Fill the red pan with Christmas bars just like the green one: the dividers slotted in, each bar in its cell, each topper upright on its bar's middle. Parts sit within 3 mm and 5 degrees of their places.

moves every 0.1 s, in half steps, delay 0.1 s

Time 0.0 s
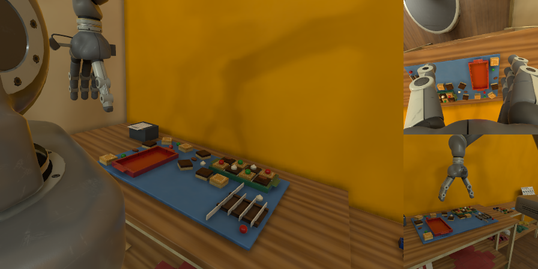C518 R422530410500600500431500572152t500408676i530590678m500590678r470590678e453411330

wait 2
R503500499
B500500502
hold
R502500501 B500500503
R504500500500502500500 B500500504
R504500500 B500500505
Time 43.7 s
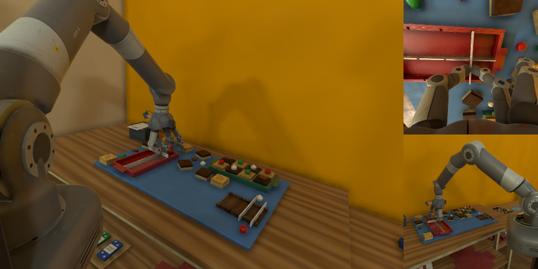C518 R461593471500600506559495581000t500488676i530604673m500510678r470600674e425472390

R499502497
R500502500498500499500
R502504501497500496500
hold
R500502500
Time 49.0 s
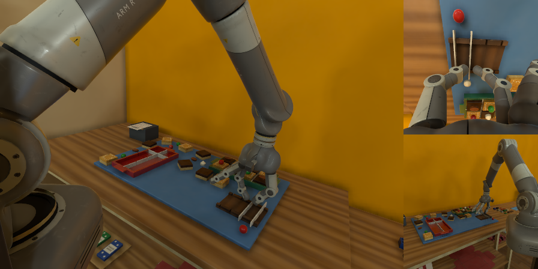C518 R543593393497600502419496559009t500483675i530625657m500515678r470625657e483457354

R500514500
R502516501
R502514501
R500512500
R498510499
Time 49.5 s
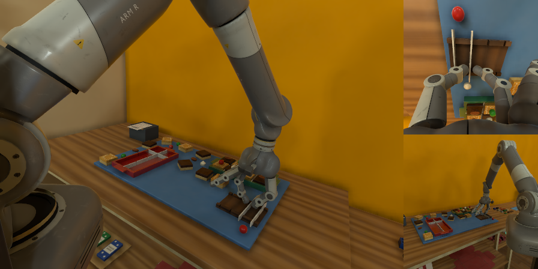C518 R543596393497600502419496559009t500483675i530625657m500515678r470625657e485459355

R498508499
R500504500
hold
Rt500499501
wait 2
Rt500504500m500495500
Rt500505500
R500502500m500495500
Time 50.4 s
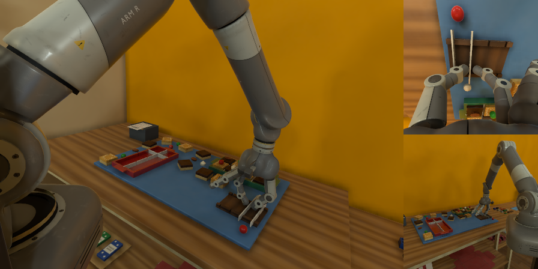C518 R543597393497600502419496559005t500485676i530625657m500513678r470625657e485459355

Rt500505500m500495500
Rt500501500m500497499
Rt500503498i500498502m500493496r500498502
Rt500504498i500493506m500491496r500494506
Rt500505498i500491508r500492507
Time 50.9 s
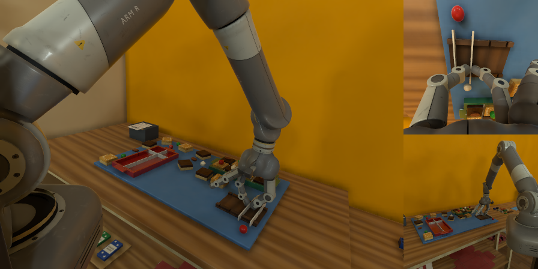C518 R543597393497600502419496559000t500487676i530624658m500510678r470624658e485459355

Ri500491507r500492506
R500500500i500493505r500492506
R500496500i500496503r500493505
R500492500r500492505
R500488500
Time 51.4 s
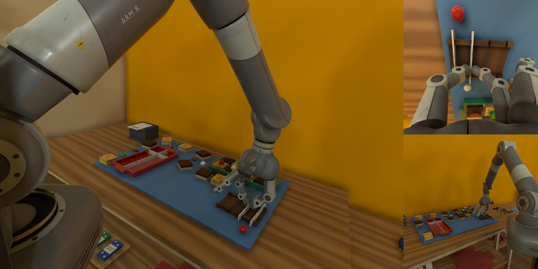C518 R543597393497600502419496559000t500488676i530609670m500510678r470612667e485459355

R500488500i500502499r500495503
R500488500r500494503
R500490500
R500492500r500495502
R500494500
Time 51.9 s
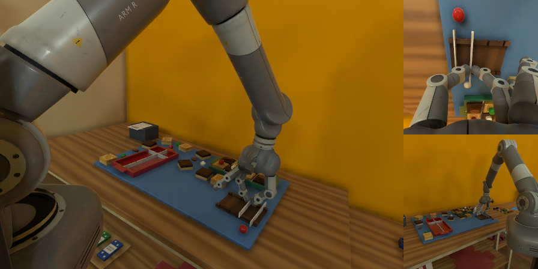C518 R543594393497600502419496559000t500488676i530611668m500510678r470602672e484457354

hold
hold
R500500500
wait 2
R488484505500506500500
R474470513500512500500
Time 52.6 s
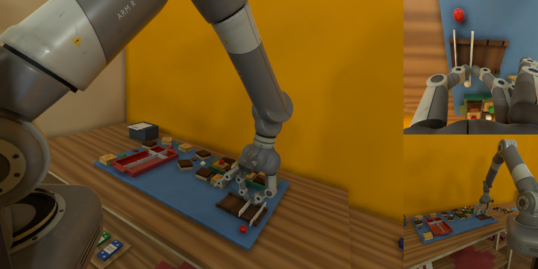C518 R543592394497600502420496560000t500488676i530611668m500510678r470600673e482456354

R448470528500518500500
R426480538500526500500
R410488550500534500500
R401494554499542502500
R397498552499546502500
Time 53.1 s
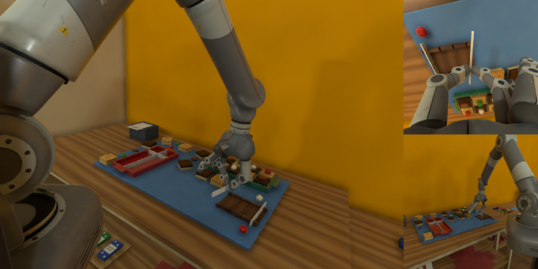C518 R522587405498600503441496580000t500488676i530611668m500510678r470600673e468450357

R399500553499548502500
R400500552501548503500e433492525
R403500551502548501500e433494522
R405498550502548501500e437496518
R406498548502550501500e440498517
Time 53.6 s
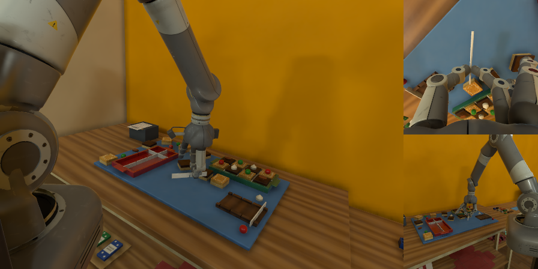C518 R494587420499600505484495599000t500488676i530611668m500510678r470600673e450448363

R407500551500550500500e440502517
R404502552500548500500
R399500553502548501500
R399500553502548501500
R399502553502546501500
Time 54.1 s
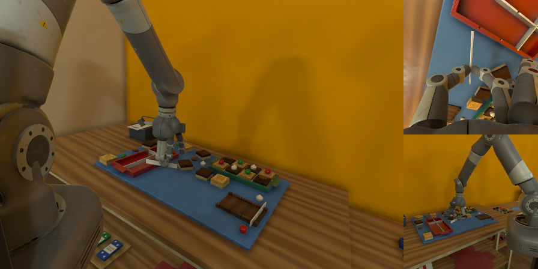C518 R467587434501600506531494595000t500488676i530611668m500510678r470600673e432450368

R401504554502540501500
R412506547500532500500
R428510538500524500500
R454516525502516501500
R474520513502510501500
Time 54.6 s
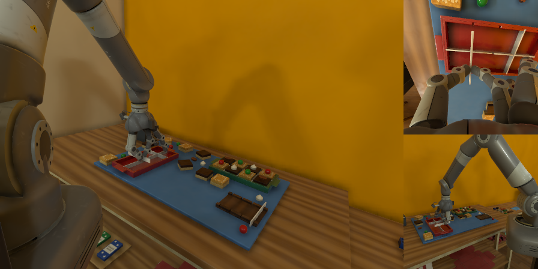C518 R445589446503600505557494582000t500488676i530611668m500510678r470600673e417455373

R490514506
R499506502
hold
hold
hold
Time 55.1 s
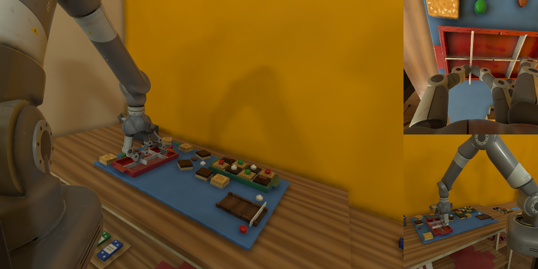C518 R444591447503600506558494581000t500488676i530611668m500510678r470600673e417456374

hold
hold
R503498504
R503498506
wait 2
R500500500501502498500
